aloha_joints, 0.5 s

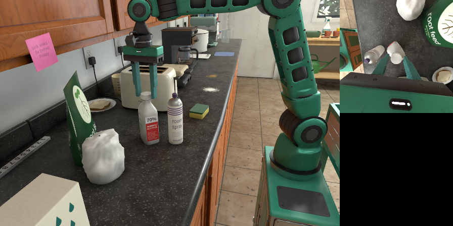R joints -18 14 -7 84 -11 81 121, 803 82 191, 0 1 -100, 99 -14 0, 52. Camera 480 795 486, 29 -85 -43, -95 -30 -4
[-0.321, 0.247, -0.122, 1.469, -0.193, 1.406, 2.104, 0.41]

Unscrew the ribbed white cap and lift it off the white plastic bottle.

[-0.321, 0.246, -0.122, 1.470, -0.192, 1.403, 2.103, 0.22]
